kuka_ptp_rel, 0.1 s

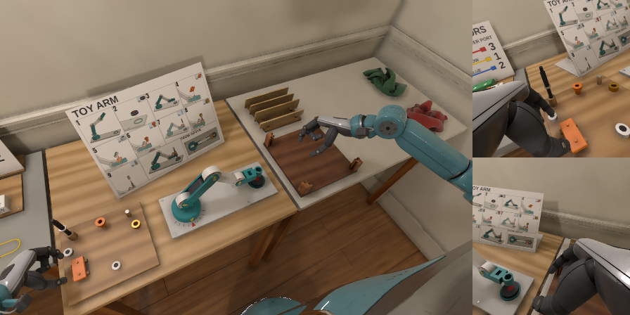R joints 19 45 -19 108 57 -54 37, 489 -218 185, 0 57 -82, 100 -1 0, 29, tips 15 16 124, 15 77 125, 7 44 74. L joints 36 56 -40 45 118 -48 -39, 493 500 74, 0 -43 -90, -100 1 0, 30, tips 15 -16 125, 15 -78 126, 6 -44 75. Torso joints 381. Base. Camera 181 235 771, 49 -33 -81, -47 -88 7

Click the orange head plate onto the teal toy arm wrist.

L: PTP_REL {A1 -0.29, A2 -0.86, A3 0.20, A4 -0.68, A5 -0.06, A6 0.38, A7 -0.65}
L: GRIP(34.6)
L: SET_thumb({thumb_x 0.0, thumb_y 4.0, thumb_z 0.0})
L: SET_index({index_x 0.0, index_y -4.1, index_z 0.0})
